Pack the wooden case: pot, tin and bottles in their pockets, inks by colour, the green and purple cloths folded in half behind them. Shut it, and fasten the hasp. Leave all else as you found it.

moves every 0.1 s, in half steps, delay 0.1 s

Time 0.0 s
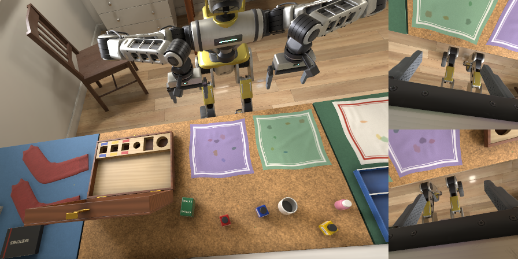C559 R475652371500600500400500492110e411608402 L562650375500600500400500492110e621607415

hold
R500494500 L500494500
R500480500e500482500 L500480500e500482500
R500464500e500464500 L500464500e500464500
R500454500e500454500 L500454500e500454500
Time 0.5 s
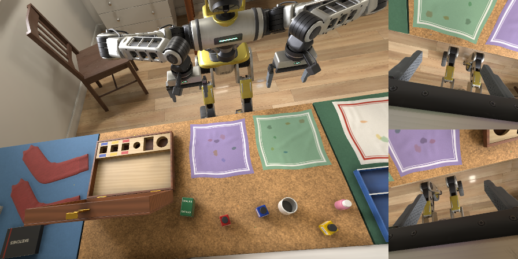C559 R475649370500600500400500492110e411607402 L562646375500600500400500492110e620606415

R500452500e500454500 L500452500e500454500
R500452500e500456500 L500452500e500454500
R500464500e500458500 L500462500e500458500
R500480500e499472499 L500480500e501472499
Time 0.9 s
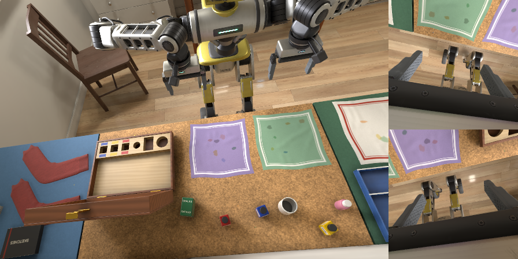C559 R475638371500600500400500492110e411597402 L562636375500600500400500492110e620596415

R500494500
hold
hold
hold
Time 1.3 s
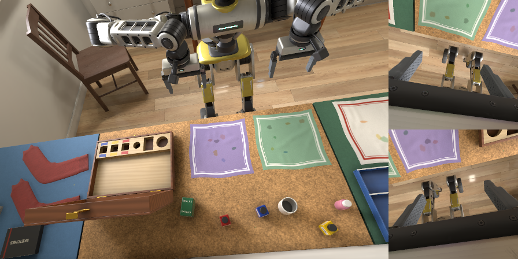C559 R475637371500600500400500492110e411593402 L562635375500600500400500492110e621592415

hold
L499500501
L493502501500500503500
L486502502501502507500
L480504505505504511500
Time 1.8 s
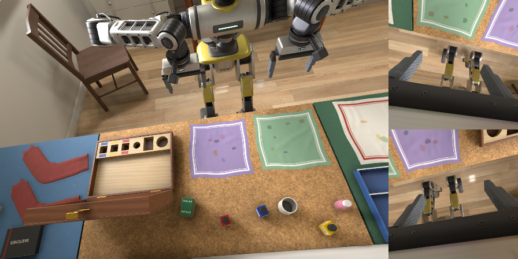C559 R475637371500600500400500492110e411593402 L560635375498600500400498492110e621592415

L471504508507506516500
L463506510506506521500
L454504513508506526500
L447502514509508530500
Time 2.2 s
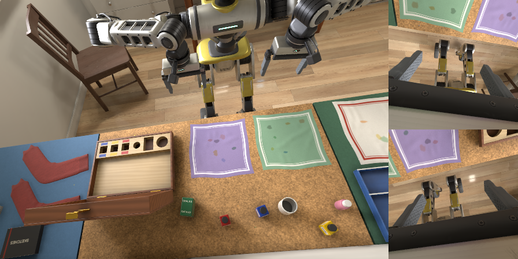C559 R475637371500600500400500492110e411593402 L554636377485599505401485496110e621595413

L441498517510508534500
L437490521513506540500
L433482522514506544500
L430474522515506549500
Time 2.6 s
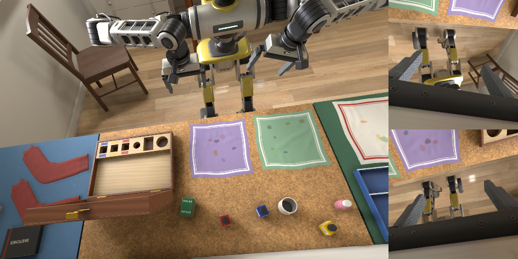C559 R475637371500600500400500492110e411593402 L540635381460590515409459499110e622600411

L431464520518502552500e509548486
L436452519519500556500
L440440515522496559500
L447428508524492560500
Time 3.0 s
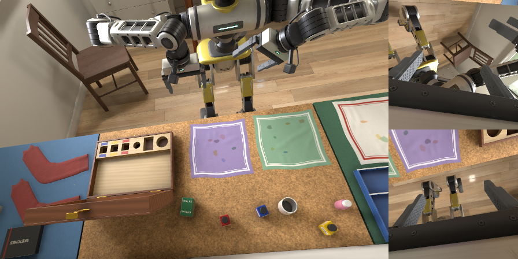C559 R475637371500600500400500492110e411593402 L526626386428565526432427492110e624609408

L459418497526490563500
L472410485528486565500
L488404473531480565500
L507404458535476563500
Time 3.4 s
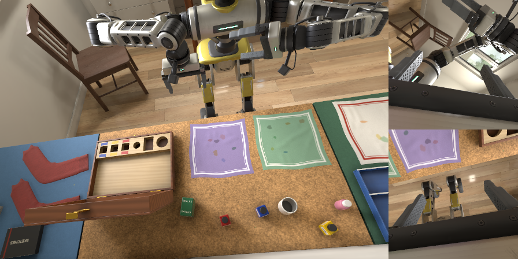C559 R475637371500600500400500492110e411593402 L518607384406520526473408471110e626620407

L524408441538472563500
L545414425539468562500
L564424413539464559500
L582442401542458557500
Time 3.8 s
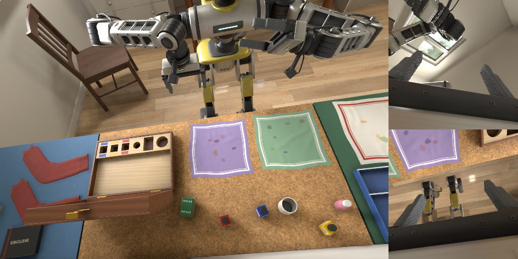C559 R475637371500600500400500492110e411593402 L525588370405470503524419446110e628633409

L597466393546456552500
L610494389549454547500e508560531
L620522388554454540500
L625552394558456533500
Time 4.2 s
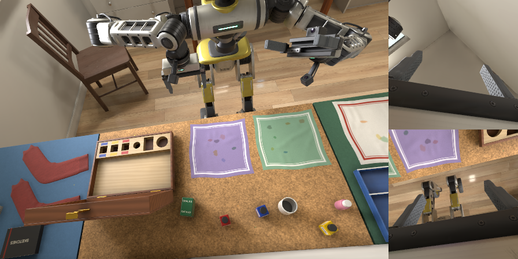C559 R475637371500600500400500492110e411593402 L547583347428445458567457440110e630646415

L626582406563458529500e503556544
L623608423566462523500e501554548
L614630443569468518500e503548550
L603646464570474514500e503542552
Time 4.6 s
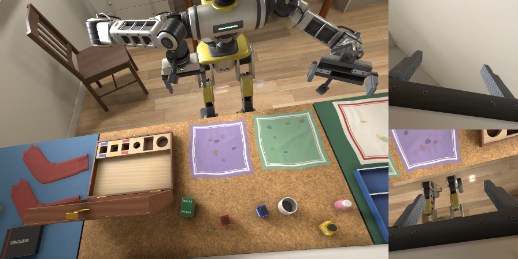C559 R475637371500600500400500492110e411593402 L573602329456464418588499453110e631657425

L594656489573478511500e503536555
L593652511572482512500e504528560
L598638526566484518500e508516561
L601624540562482522500e512506563
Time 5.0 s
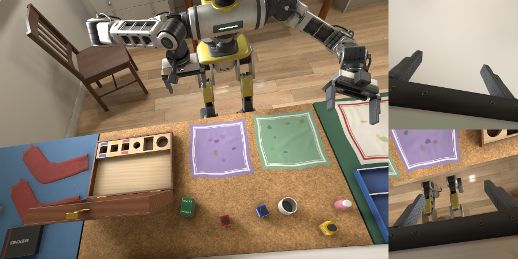C559 R475637371500600500400500492110e411593402 L594634328470508405592528474110e632665437

L595612554559482522500e511500561
L583600565556486522500e511494558
L581590572554482523500e511486556
L598582575554470526500
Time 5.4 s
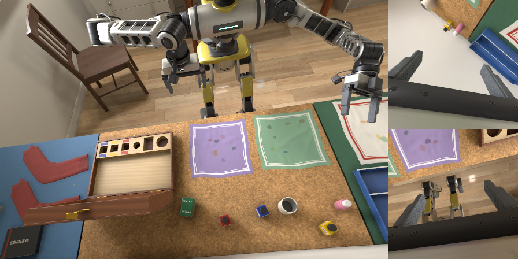C559 R475637371500600500400500492110e411593402 L614658340477544413587549501110e634665451

L618574579554456529500
L625564583553446530500e513470543
L620552587549442528500e513466540
L609538590544442527500e512464536
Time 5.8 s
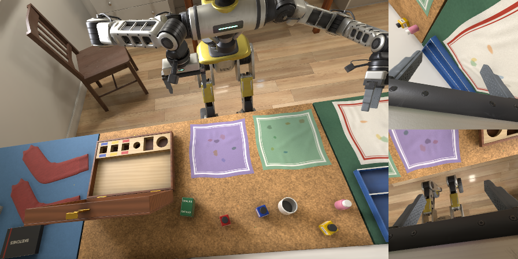C559 R475637371500600500400500492110e411593402 L638673358490571430566557549110e636661462

L596528591542442524500e510464531
L585518590539442521500e511464526
L574510587536444518500e509464522
L564500583532448517500e508466517
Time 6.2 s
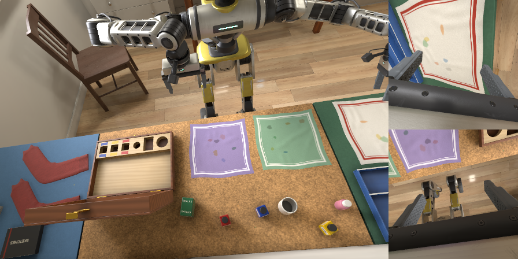C559 R475637371500600500400500492110e411593402 L658678378500588452528546584110e638654469

L554494578528450515500e507468516
L546490572525452512500e507468513
L538488566525456509500e507468507
L531486559522458509500e505472506
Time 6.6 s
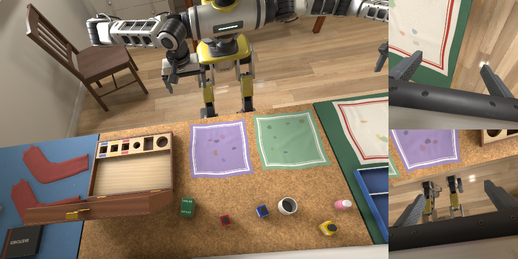C559 R475637371500600500400500492110e411593402 L668677394504596472491528595110e640647473

L527484552520462509500e506474503
L521484546518466508500e506474500
L516482540517470506500e504478499
L512484536515472505500e501486501
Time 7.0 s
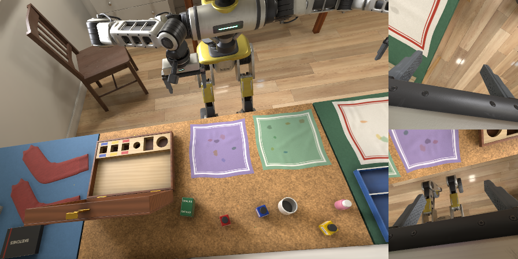C559 R475637371500600500400500492110e411593402 L673673405503599487464513592110e641642474

L509486530513476505500e501486501
L506486524511480503500e503486497
L505488520510482502500e501490499
L504492516507486502500e501492499
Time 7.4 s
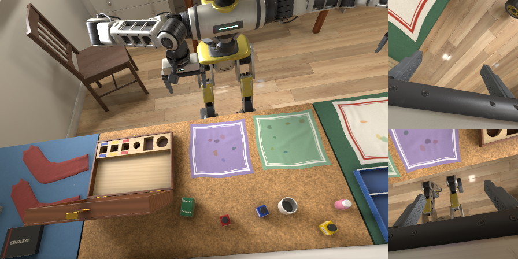C559 R475637371500600500400500492110e411593402 L675670412501600496448504585110e641639474

L501494513506490503500e501492499
L500494508504494502500
L501498504
hold
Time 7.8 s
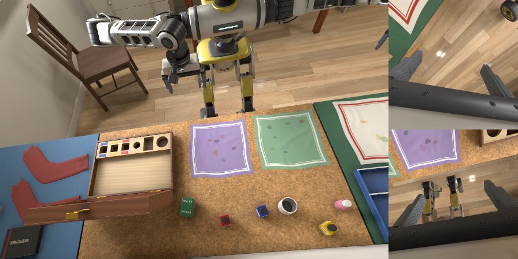C559 R475637371500600500400500492110e411593402 L675669414500600500442500582110e642637474

L500500500
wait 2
B500500499
B500500494
L500500500500498500500 B500500485
B500500475
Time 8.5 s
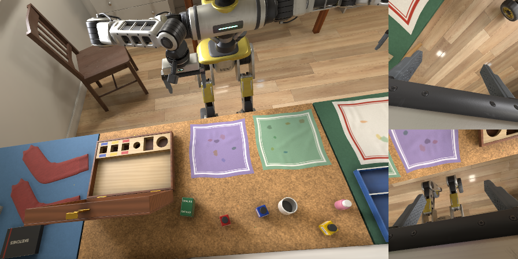C559 R475637371500600500400500493110e411593403 L675669413500600500443500582110e642637473

L500500497500500500500 B500500465
R499500501 B500500456
B500500448
L499498499 B500500440
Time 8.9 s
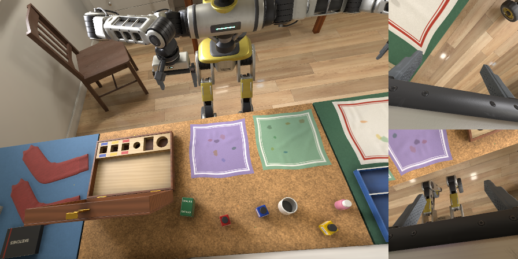C559 R465637375500600500400500503110e405593413 L669669397500600500451500587110e642637460

B500500434
L499500499 B500500429
B500500425
R499500501 B500500421
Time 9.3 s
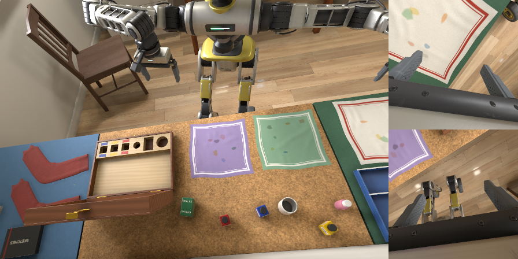C559 R449637386500600500403500523110e397593436 L653669368500600500469500595110e639637434

B500500420
B500500420
B500500421
B500500423
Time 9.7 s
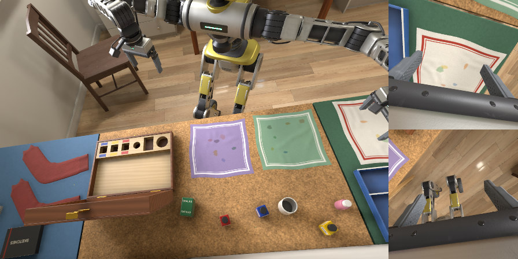C559 R432637404500600500411500545110e394593465 L625669337500600500493500600110e628637405

B500500427
B500500432
B500500438
B500500444
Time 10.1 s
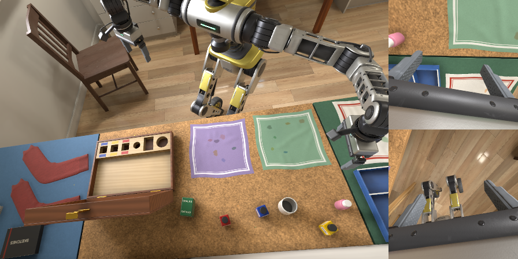C559 R421637424500600500423500564110e397593491 L594669315500600500515500599110e612637381

L501500501 B500500452
R500500497 B500500461
B500500471
B500500481
